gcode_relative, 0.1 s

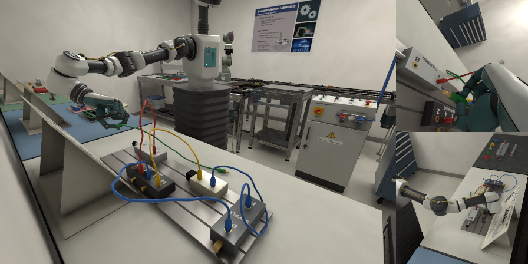R 360 -620 156, 54 13 -83, 4 98 18, 1, tips 18 35 106, 18 57 108, 6 45 62, -10 43 55, -22 42 50. Base. Camera 1001 -724 385, -77 52 -38, 56 83 0

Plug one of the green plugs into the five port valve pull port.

G91 G1 X16.9 Y-3.8 Z-9.3 A-2.2 B-1.5 C-2.9 S0.0
M100 (thumb) 0.6 3.4 -2.5
M100 (index) 0.8 -2.0 -2.5
